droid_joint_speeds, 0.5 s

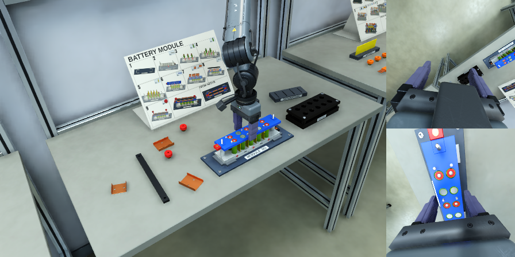R joints 24 61 -61 78 -53 -18 -49, 348 -469 82, -1 1 -100, -62 -78 0, 64. L joints 115 -8 -125 114 -46 8 -152, 318 -39 348, 0 0 -100, 0 -100 0, 94. Torso joints 710. Base. Camera 1215 -317 747, -75 -30 -59, -31 95 -8

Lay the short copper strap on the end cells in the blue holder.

[0.02, 0.15, 0.06, 0.25, -0.14, -0.01, 0.15, 0.32, 0.00, 0.00, 0.00, 0.00, 0.00, 0.00, 0.00, 0.00, 0.000, 0.000, 0.000, 0.000]
